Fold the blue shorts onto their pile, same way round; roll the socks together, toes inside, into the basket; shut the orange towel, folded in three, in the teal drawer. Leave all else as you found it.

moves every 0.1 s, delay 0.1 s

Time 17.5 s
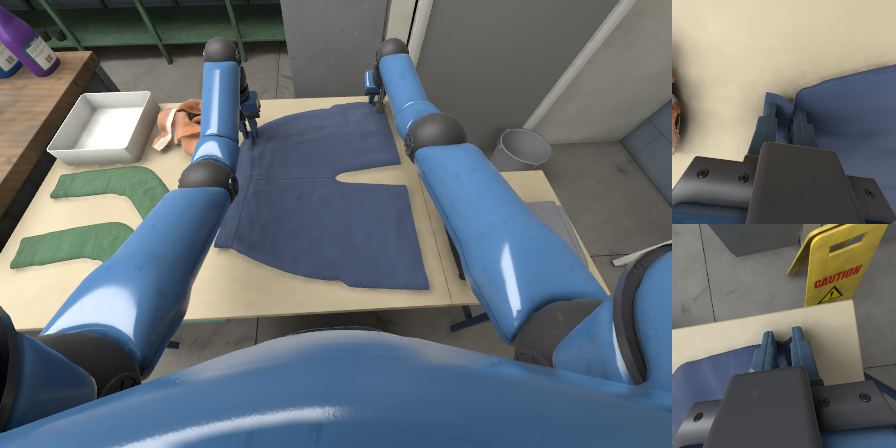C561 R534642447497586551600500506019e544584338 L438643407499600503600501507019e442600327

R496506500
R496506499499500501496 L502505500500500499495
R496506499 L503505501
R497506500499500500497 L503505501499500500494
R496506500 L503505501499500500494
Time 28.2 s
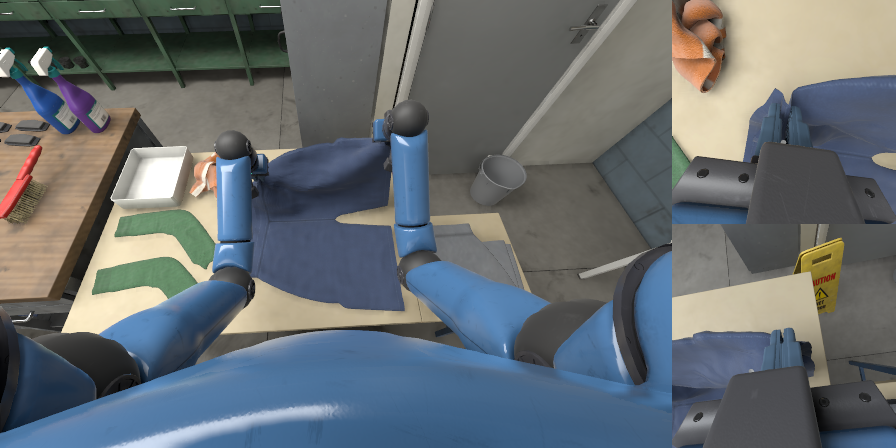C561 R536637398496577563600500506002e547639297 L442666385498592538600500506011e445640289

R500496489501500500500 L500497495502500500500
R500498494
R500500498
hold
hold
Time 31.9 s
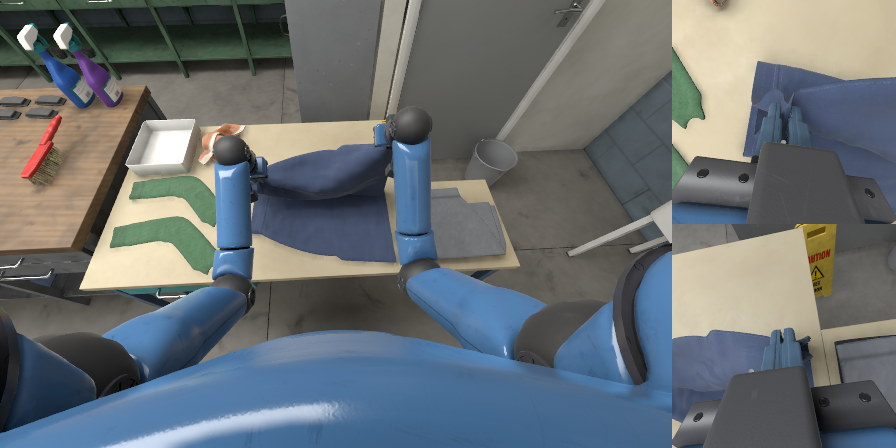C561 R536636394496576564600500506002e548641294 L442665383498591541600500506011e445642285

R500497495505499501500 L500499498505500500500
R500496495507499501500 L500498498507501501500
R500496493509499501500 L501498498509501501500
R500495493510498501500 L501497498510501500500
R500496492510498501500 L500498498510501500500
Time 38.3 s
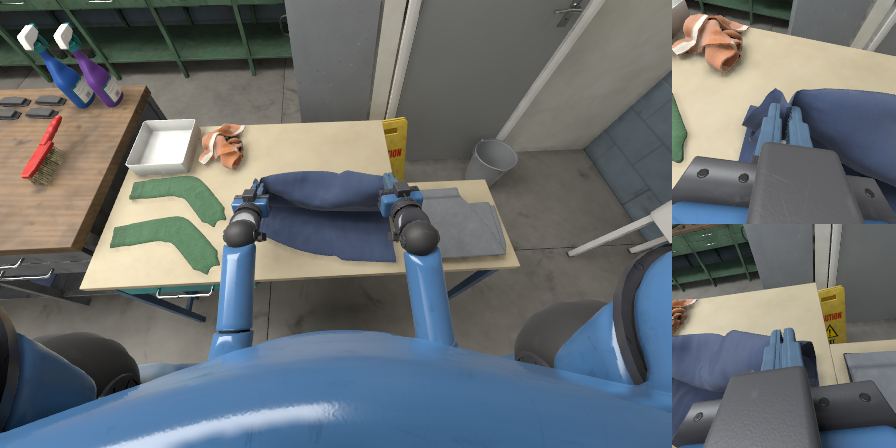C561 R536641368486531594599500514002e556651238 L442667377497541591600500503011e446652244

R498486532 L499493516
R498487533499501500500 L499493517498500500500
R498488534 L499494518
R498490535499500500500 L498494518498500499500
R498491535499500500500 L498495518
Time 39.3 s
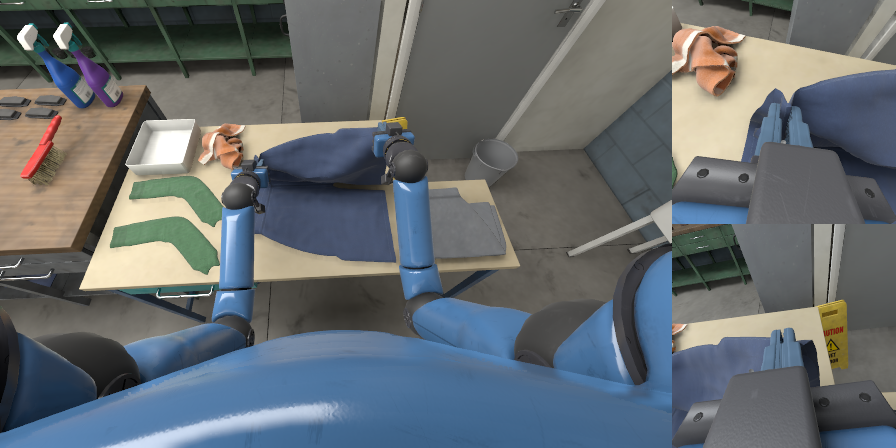C561 R534631403489534593599500512002e550648277 L441661396498547588600500503011e446649265

hold
hold
hold
R500500500
hold
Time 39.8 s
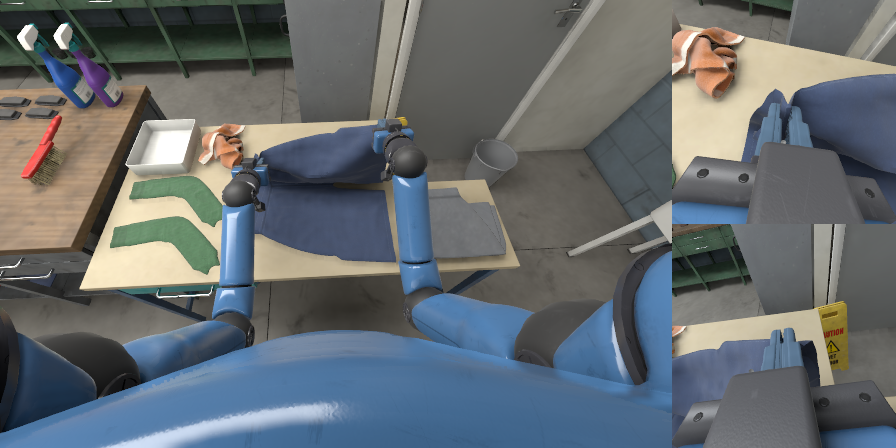C561 R534631405489534593599500512002e550647279 L441661397498547588600500503011e445649267

hold
hold
hold
hold
hold
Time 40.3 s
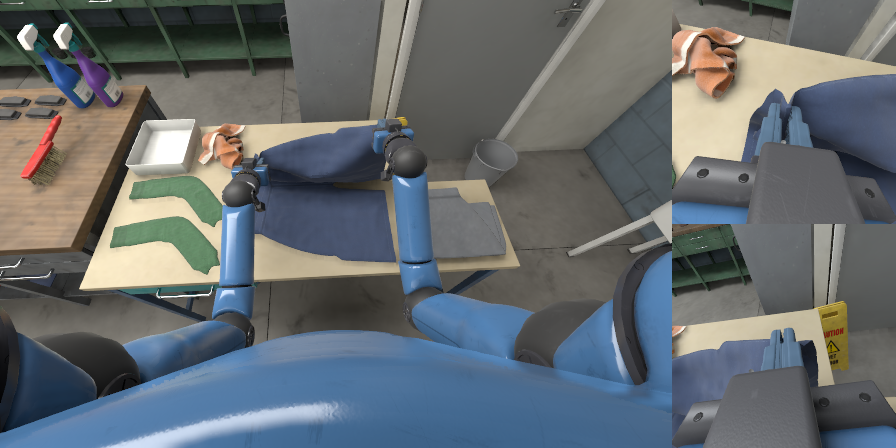C561 R534631405489534593599500512002e550647279 L441661397498547588600500503011e446649266

hold
hold
hold
hold
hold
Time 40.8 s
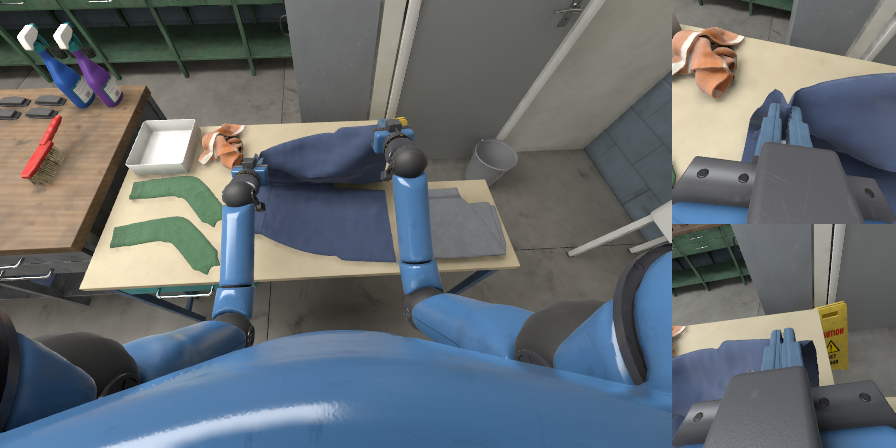C561 R534631405489534593599500512002e550647279 L441661397498547588600500503011e446649266

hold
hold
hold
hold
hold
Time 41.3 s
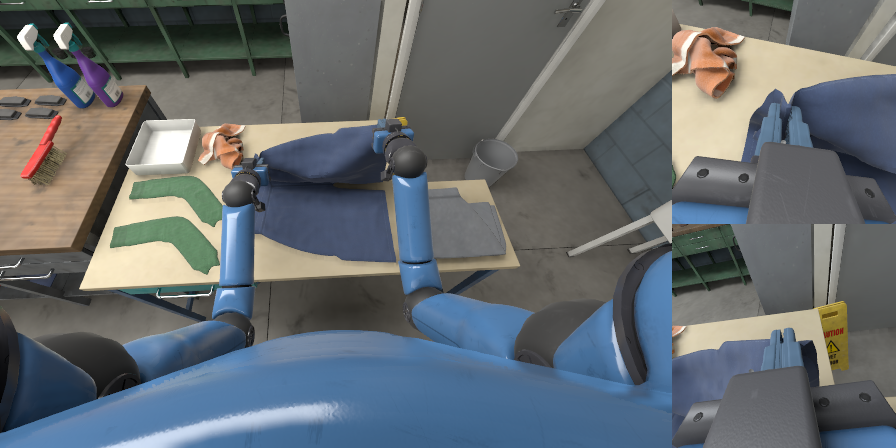C561 R534631405489534593599500512002e550647279 L441661397498547588600500503011e446649266

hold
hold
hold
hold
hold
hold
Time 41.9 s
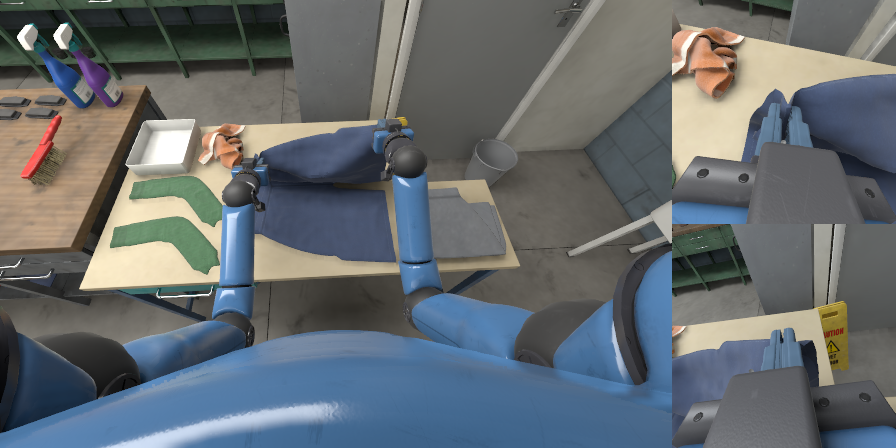C561 R534631405489534593599500512002e550647279 L441661397498547588600500503011e446649266

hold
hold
R500503497502500500500 L500500497501499500500
R501506493503500500500 L500501494502499501500
R501510488505500501500 L500502491503500501500
R501513484506500501500 L500503489504500500500
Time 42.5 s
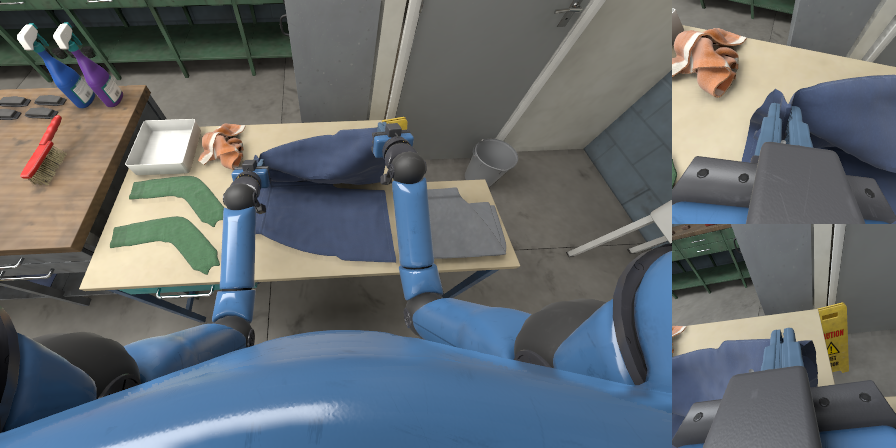C561 R535633403489531594599500512002e551648276 L441662395497545589600501504011e446650264

R501515479506500500500 L500505487505500500500
R502516477506499500500 L500506486505500500500
R502517475505499501500 L500507486504500500500
R502517474504500501500 L501508487503500500500
R501516474503500501500 L501508487503500500500
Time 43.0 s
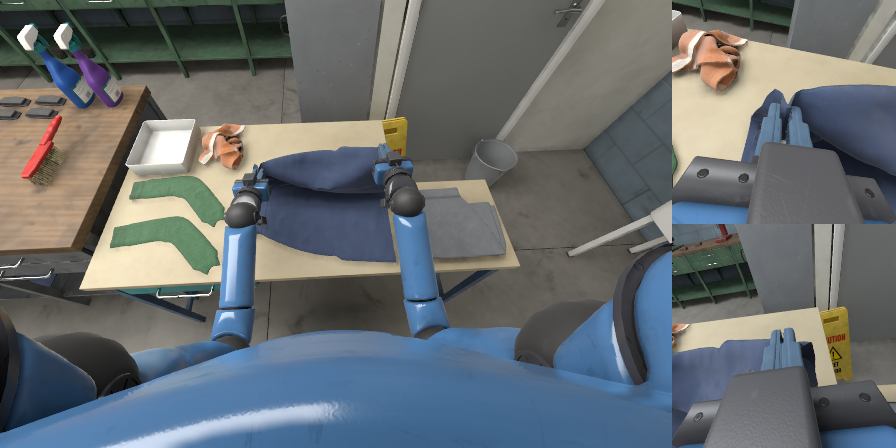C561 R535642391488521597599500513002e553651259 L441665388497538592600500503011e446651255

R501516474503499500500 L501509487503500500500
R501518475 L501509487
R502519475 L501509487
R502519476 L501509488
R501520477499500500500 L501510488499500500500
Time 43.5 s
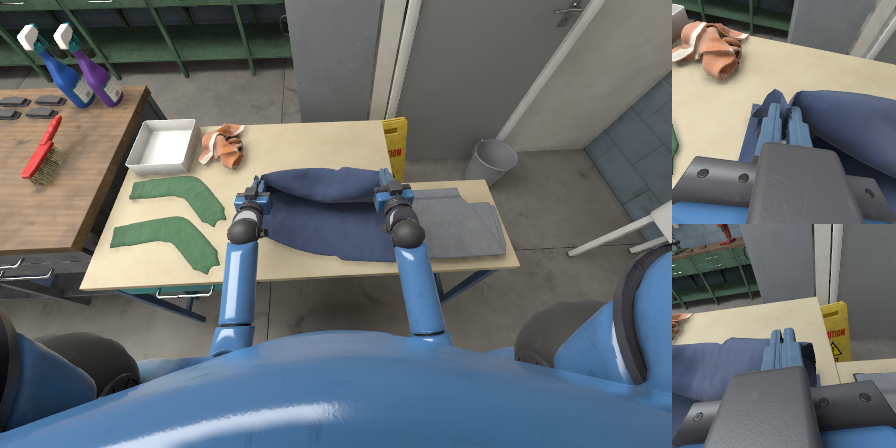C561 R536652376487518597599499513002e555652242 L442670381497535594600500503011e446652247

R501522477498499500500 L500510488
R502522477 L500510487498500500500
R502521477498500500500 L501510487497500500500
R501521476497500500500 L501510487497500500500
R501522476496499499500 L501511487496500500500
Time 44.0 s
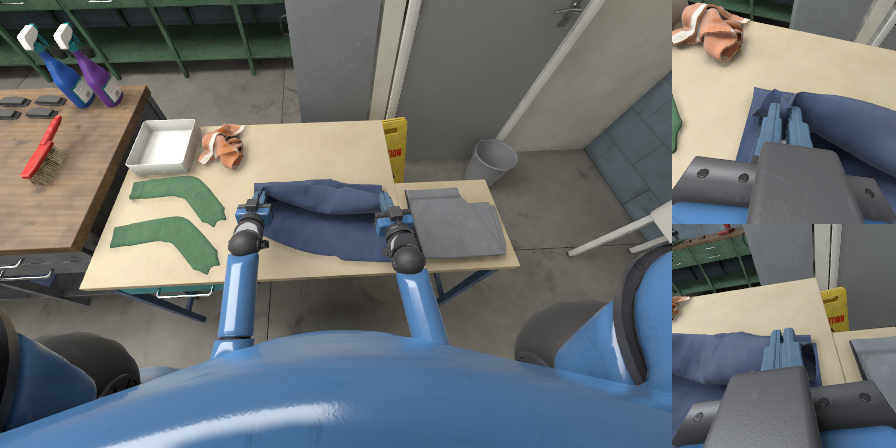C561 R537664364486521597599500514002e557649229 L442676374497539592600500503011e446652240

R502522476495499499500 L501512486495500500500
R502522477494499499500 L501511486495500500500
R501522476494499499500 L501511486494500500500
R501522476494500499500 L501511486494500500500
R501522476494500499500 L500511486494500500500
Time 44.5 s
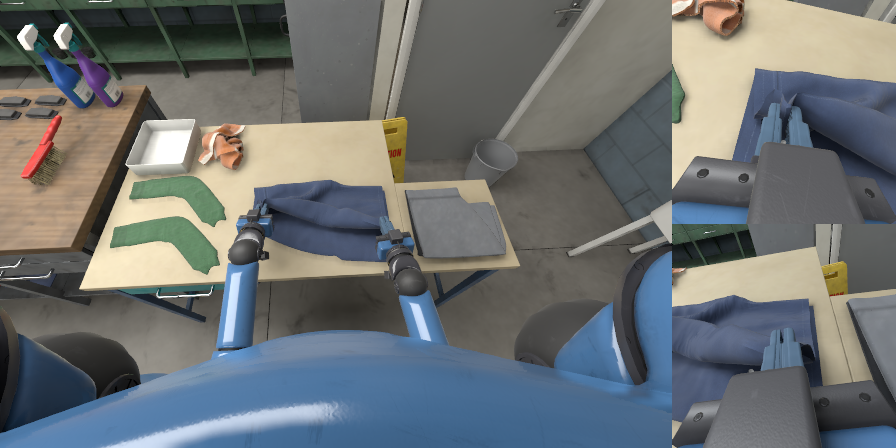C561 R538677350485531594599500516002e559646218 L443682366497548588600501503011e447651235

R502522475493499499500 L500512486494500499500
R502522475493499499500 L501512486495500499500
R501519478493499499500 L501510488495500500500
R501516481494499499500 L501509490495500500500
R501512485495499499500 L500508492496500500500
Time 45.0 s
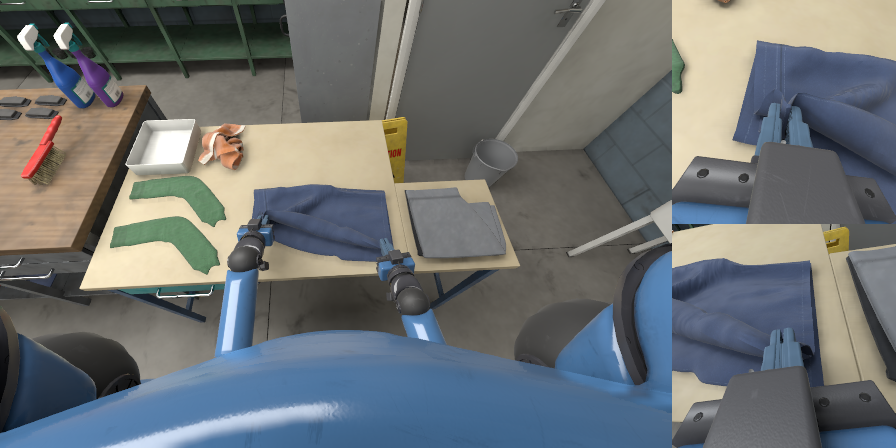C561 R538688338485543589599500517002e562642210 L443689359498556583600500503011e447651231

R500509490 L500505495498500500500
R500505495498500500500 L500502497499500500500
hold
hold
R500499500
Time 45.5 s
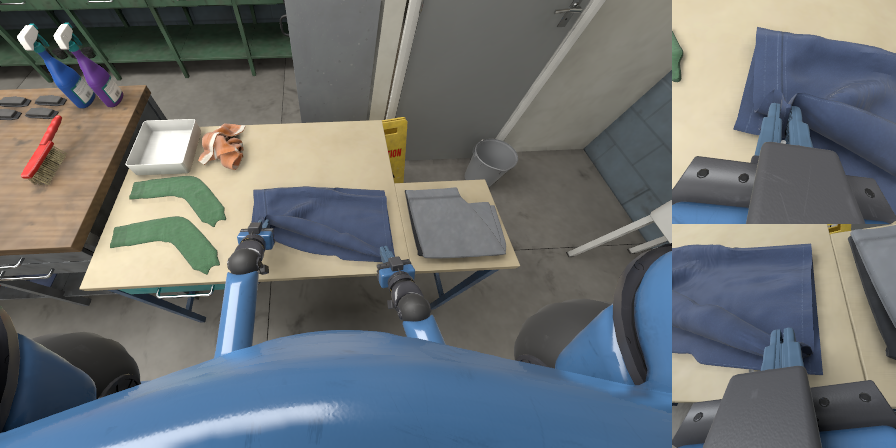C561 R539691334484547587598500518002e562641207 L443691357498559581600500503011e447651230

hold
R500500500500500500515 L500500500500500500510
L500500500500500500506
hold
R500499499
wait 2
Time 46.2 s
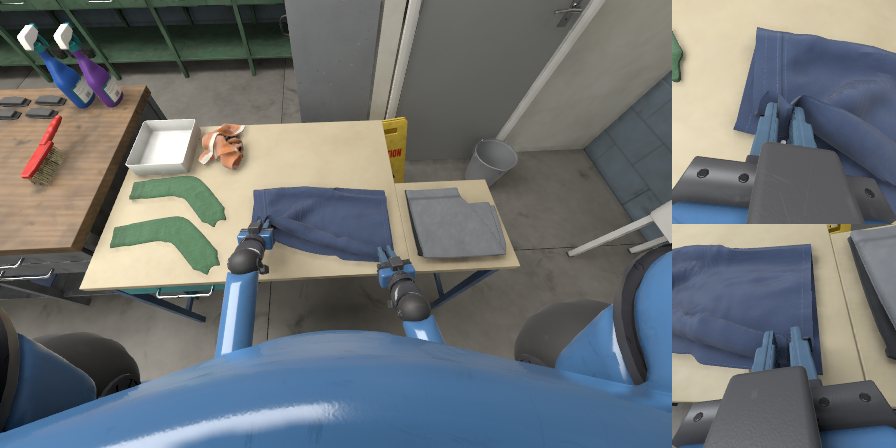C561 R539691334485547587598500517017e562641207 L443691357498559581600500503017e447651230

hold
hold
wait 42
R500500500500500500516 L500499500500500500517
hold
L500500500
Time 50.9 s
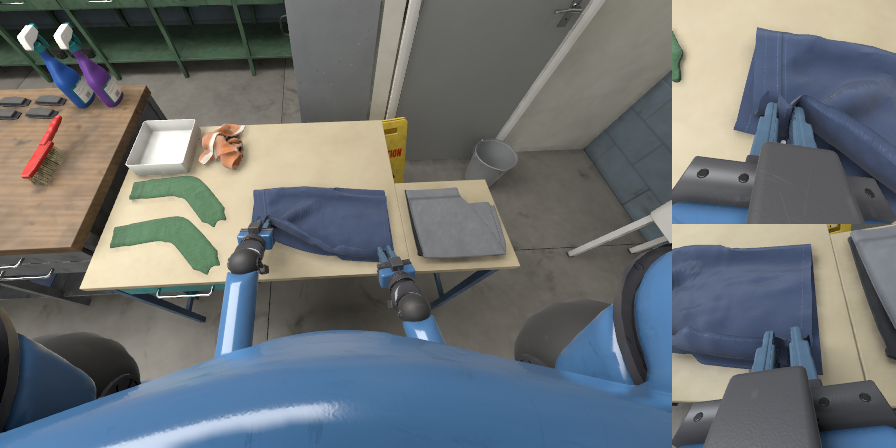C561 R539691334484547587598500518017e562641207 L443691357498559581600500503017e447651230

hold
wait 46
R500500500500500500517 L500500500500500500516
hold
hold
hold
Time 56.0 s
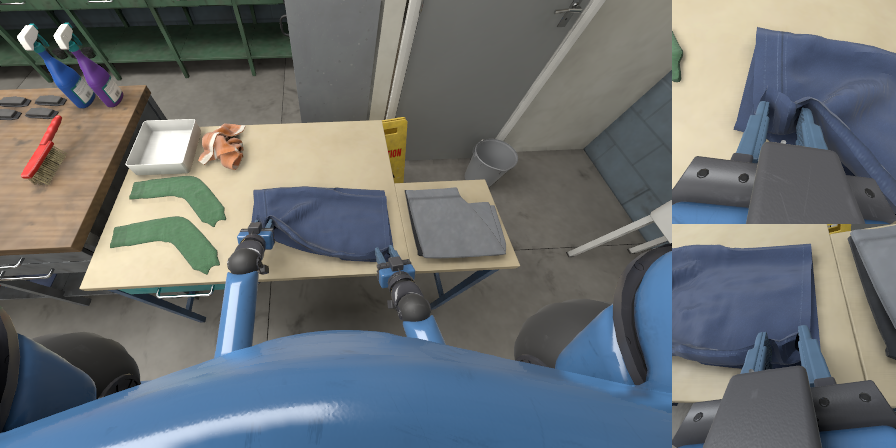C561 R539691334484547587598500518033e562641207 L443691357498559581600500503034e447651230

hold
hold
L500499499
R501498496 L500497496
R501496491 L501494492
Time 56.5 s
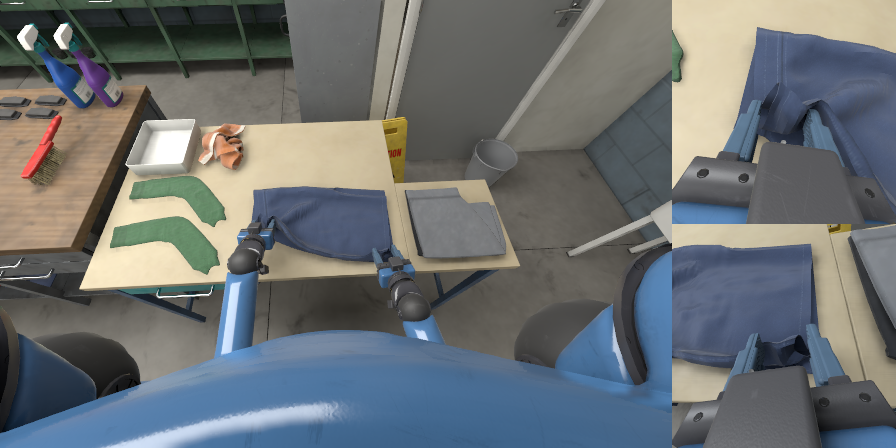C561 R539691334484547587598500518050e562641207 L443691357498559581600500503050e447651230

R502494486 L501490487
R503492484 L501488483
R503490487498500499500 L500487484498500500500
R503490492495501499500 L499488487495500500500
R503491496491501499500 L498490490493500499500
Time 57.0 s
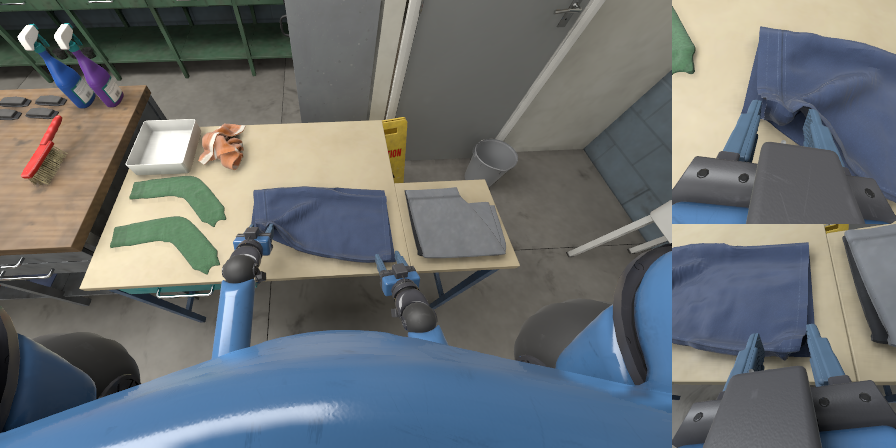C561 R540687327485549586598500517050e564637201 L443685350498561580600501503050e447649223

R503491498488501498500 L497491492491499499500
R503490500488501498500 L496491494489499500500
R503491500487501498500 L495491494489499500500
R502491500487501498500 L494491494489499499500
R502490501487501498500 L493492494489499499500
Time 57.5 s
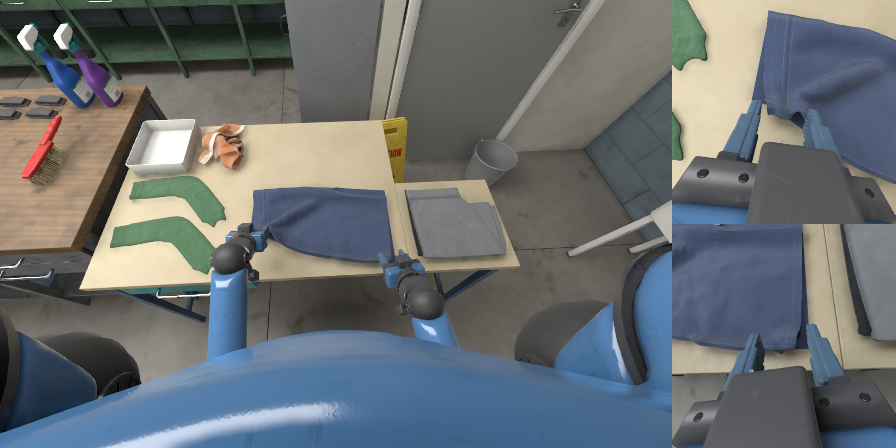C561 R542682326489568573599500515050e562638203 L441679345497574567600500504050e447650226

R503490503487501498500 L492493495490500499500
R503490504487501498500 L491494496490500500500
R502491504488501498500 L491496496490499500500
R501492504490501498500 L492496497491499500500
R501494503492501498500 L494497498494499499500
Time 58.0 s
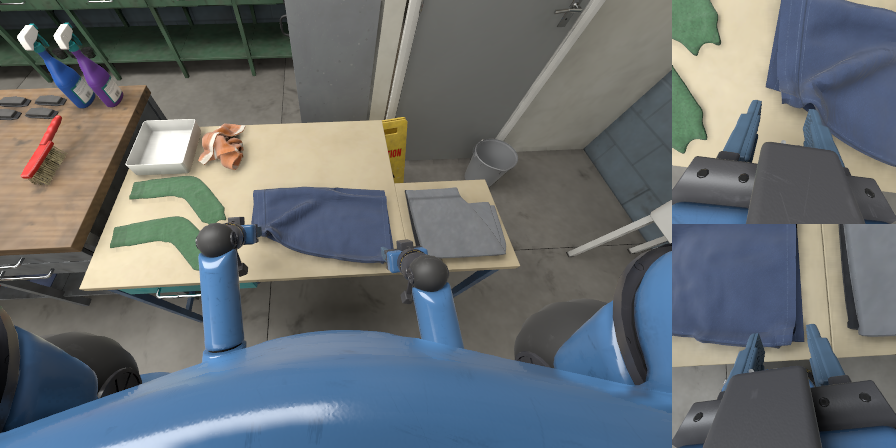C561 R543677327492583555599500513050e559645216 L437676342497586552600500505050e447652236

R501495502495500499500 L496498499496500499500
R501497501497500500500 L498499499498500500500
hold
hold
hold
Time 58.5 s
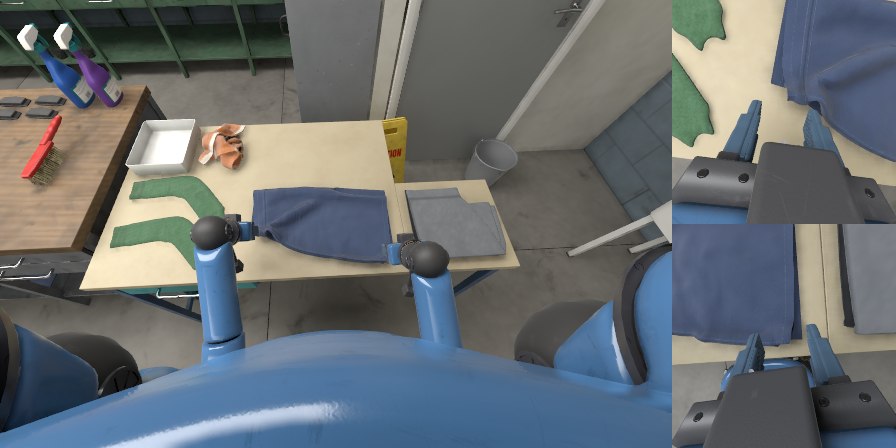C561 R543675328494587549599500513050e558648223 L435675342498588547600500506050e447652240

hold
hold
R500501500
R499502500
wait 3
R500498500 L500500500
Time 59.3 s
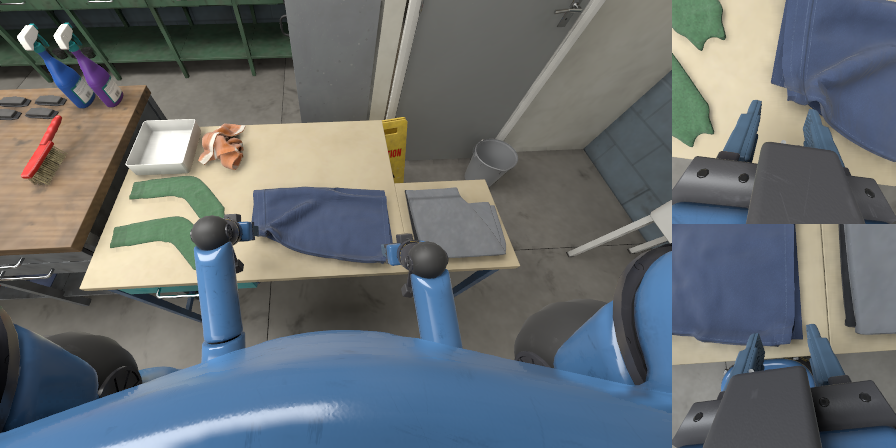C561 R543676328494587549599500513050e558648223 L435675342498588547600500506050e447652240

R500496500e500496499 L500501500e500496499
R500492500e500491499 Le500491498
R500488500e500487499 Le501488496
R500486500e500485499 Le501485495
R500483500e500483499 Le501483495
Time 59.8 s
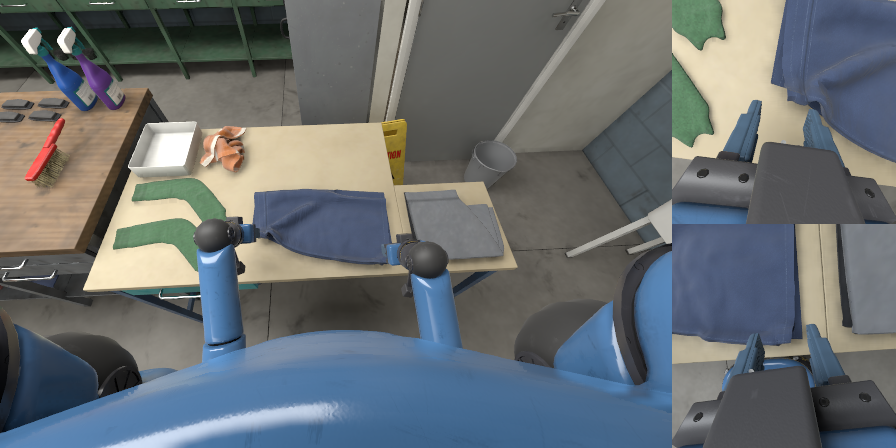C561 R543675328494587550599500513050e558649223 L435680342498588547600500506050e447653239

R500482500e500481499 Le501481495
R500481500e500480499 Le501480496
R500482500e500481499 Le500481496
R500483500e500482499 Le500483497
R500484500e500484499 Le500485498
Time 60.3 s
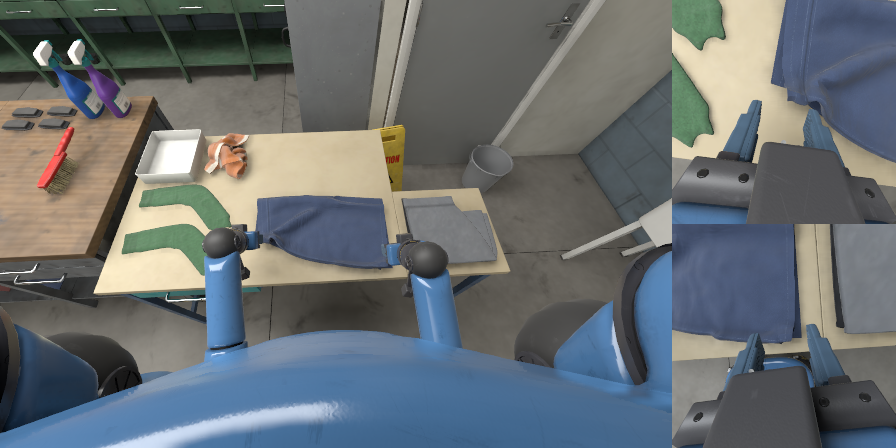C561 R543676328494587550599500513050e558649223 L435690342498588547600500506050e447653236

R500487500e500487499 L500499500e500487499
R500491500e500491499 Le500491499
R500495500e500495499 L500499500
Re500499499
hold
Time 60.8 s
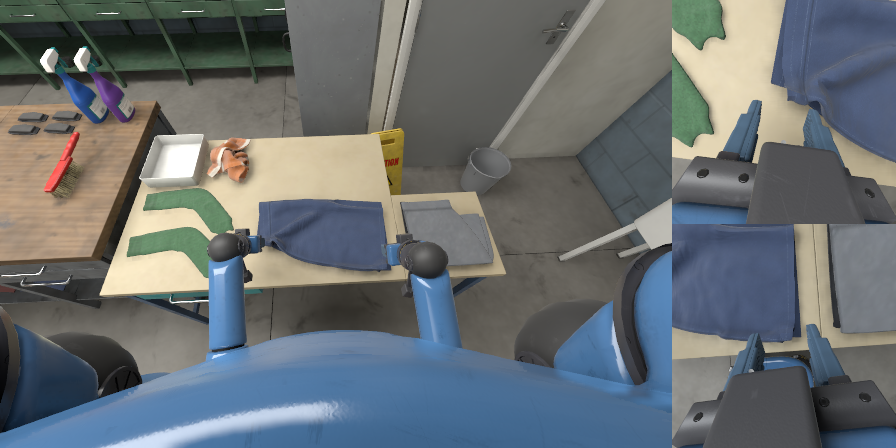C561 R543676328494587550599500513050e558648223 L435695342498588547600500506050e448652235

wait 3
L499499499
L498499499 B500499500
L497500499 B501497500
L497500498 B502496500
R501500500 L497500498 B502495500
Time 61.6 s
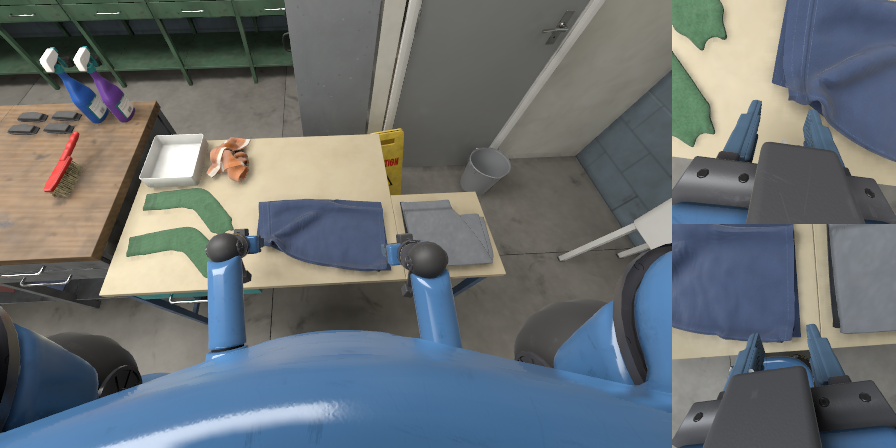C561 R543676328494587550599500513050e558648223 L434695342498588547600500506050e448651235

L496500498 B502494500
L494500496 B503493500
L492499495 B504493500
L492499496 B504492500
L491500496 B504491500
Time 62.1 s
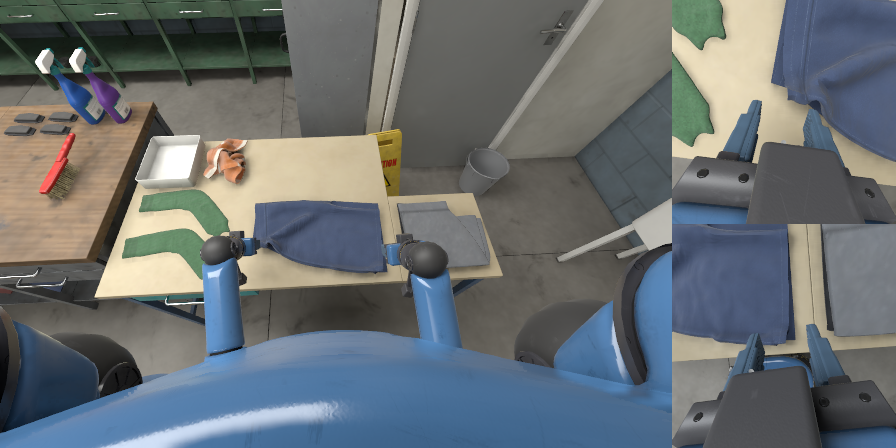C561 R543676328494587550599500513050e558648223 L431695340498588547600500506050e448651234

L490500495 B504490500
L490500494 B505489500
L490500493 B505488501
L489500494 B505488501
L488499494 B505488500
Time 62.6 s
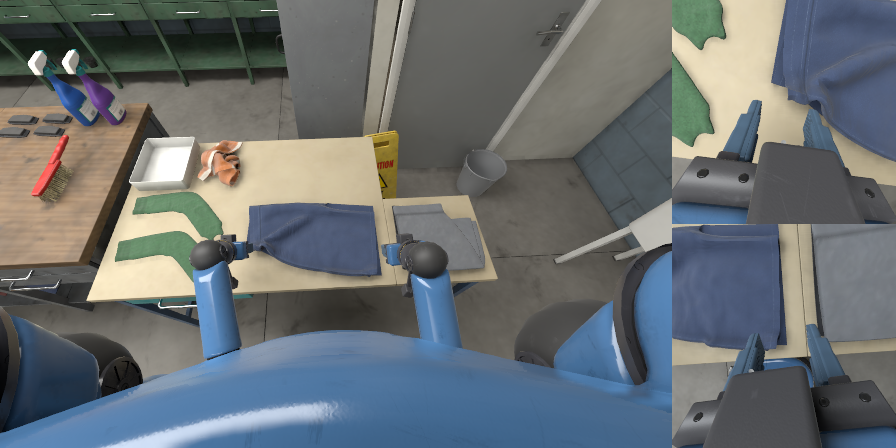C561 R543676328494587550599500513050e558648223 L426695337498588547600500506050e450651233

L487499493 B506487500
L486500493 B507486500
L486500493 B507486500
L487500493 B506485500
L486500492 B506485500
